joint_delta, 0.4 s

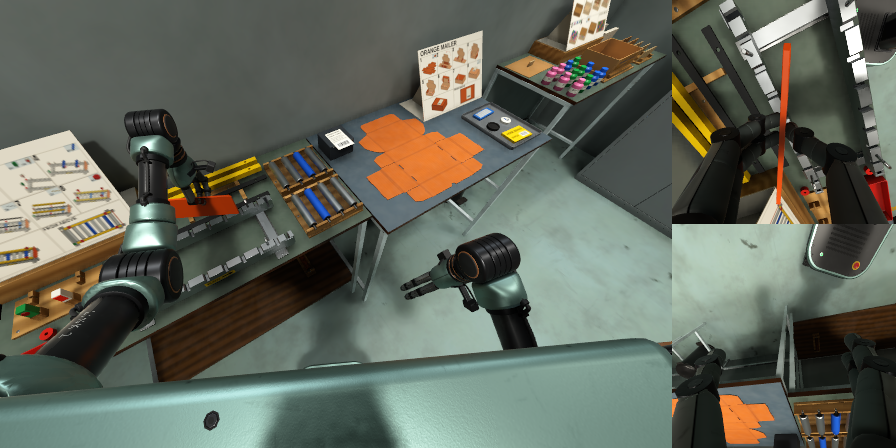R joints -19 19 140 17 -107 -93, 332 -274 129, 21 0 -98, -30 95 -6, 126, tips 0 -75 146, 12 74 147, -12 74 147. L joints 43 13 68 10 -112 -5, 611 338 180, 0 1 -100, -100 0 0, 0, tips 0 7 145, 12 -9 146, -12 -9 146. Torso joints 891. Base. Camera 124 -12 731, 55 -4 -83, -8 -100 0

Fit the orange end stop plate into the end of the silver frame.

R507480497482490483500t500500500i500500500m500500500 L504503487503507497500t500469479i500526486m500525486 B484476466
